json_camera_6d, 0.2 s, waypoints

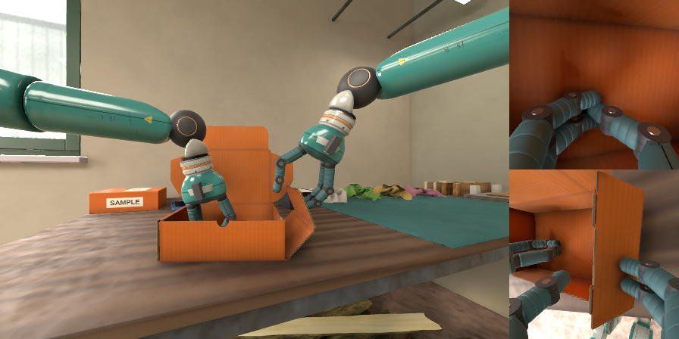R 79 50 354, -49 86 17, 87 47 11, 51, tips 0 -34 146, 12 34 147, -12 35 147. L -77 147 363, 23 96 14, 97 -23 -1, 0, tips 0 2 143, 12 -2 144, -12 1 143. Base. Head 0 0. Camera 163, 0 -100 0
{"right": {"position": [0.079, 0.050, 0.354], "rotation": [-0.014, -0.197, 0.980, 0.874, 0.474, 0.108], "gripper": 0.051, "thumb": [0.000, -0.034, 0.146], "index": [0.012, 0.034, 0.147], "middle": [-0.012, 0.035, 0.147]}, "left": {"position": [-0.077, 0.147, 0.363], "rotation": [-0.020, -0.142, 0.990, 0.973, -0.229, -0.013], "gripper": 0.000, "thumb": [0.000, 0.002, 0.143], "index": [0.012, -0.002, 0.144], "middle": [-0.012, 0.001, 0.143]}, "base": [0.000, 0.000, 0.000], "head": [0.002, -0.001]}

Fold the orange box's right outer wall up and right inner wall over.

{"right": {"position": [0.039, 0.039, 0.356], "rotation": [-0.012, -0.254, 0.967, 0.891, 0.436, 0.125], "gripper": 0.058, "thumb": [0.000, -0.037, 0.146], "index": [0.012, 0.038, 0.146], "middle": [-0.012, 0.038, 0.146]}, "left": {"position": [-0.079, 0.164, 0.362], "rotation": [-0.021, -0.135, 0.991, 0.976, -0.216, -0.009], "gripper": 0.000, "thumb": [0.000, -0.015, 0.133], "index": [0.012, 0.010, 0.138], "middle": [-0.012, 0.013, 0.138]}, "base": [0.000, 0.000, 0.000], "head": [0.002, -0.001]}
